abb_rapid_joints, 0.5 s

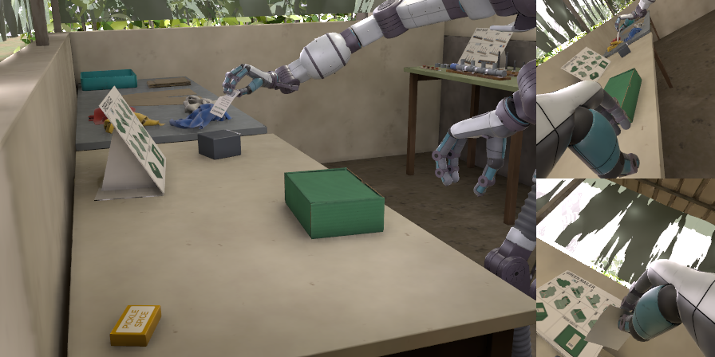R joints 73 78 -84 60 49 48 42, 745 -761 994, 82 21 -54, 52 13 84, 0, tips 22 53 152, 30 69 154, 6 71 154. L joints 53 77 -48 114 110 -47 -53, 557 310 937, 6 -16 -99, -34 92 -17, 43, tips 22 -26 153, 30 -90 155, 6 -90 154. Torso joints 501. Base. Camera 1290 1265 1285, -30 -91 -28, -95 32 -3
T_ROB_R: MoveAbsJ [73.1,78.1,-83.9,60.3,49.0,47.6,42.1], vmax, fine, tool0;
T_ROB_R: g_MoveTo 0.0;
T_ROB_R: Set_thumb [21.7,53.0,152.2];
T_ROB_R: Set_index [29.5,69.3,153.7];
T_ROB_R: Set_middle [5.8,71.1,153.6];
T_ROB_L: MoveAbsJ [52.6,77.2,-47.6,114.0,110.3,-46.8,-53.3], vmax, fine, tool0;
T_ROB_L: g_MoveTo 43.3;
T_ROB_L: Set_thumb [21.6,-26.2,153.2];
T_ROB_L: Set_index [30.0,-90.1,154.7];
T_ROB_L: Set_middle [6.1,-89.7,154.3];
Set_torso [501.1];
Set_base [0.0,0.0,0.0];

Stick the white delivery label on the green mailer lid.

T_ROB_R: MoveAbsJ [73.1,78.2,-83.9,60.4,49.1,47.6,42.1], vmax, fine, tool0;
T_ROB_R: Set_thumb [22.2,57.4,150.6];
T_ROB_R: Set_index [29.4,66.6,152.8];
T_ROB_R: Set_middle [5.7,70.2,153.2];
T_ROB_L: g_MoveTo 43.7;
T_ROB_L: Set_thumb [21.6,-25.8,153.3];
T_ROB_L: Set_index [29.8,-90.3,154.6];
Set_base [-0.1,0.0,0.0];
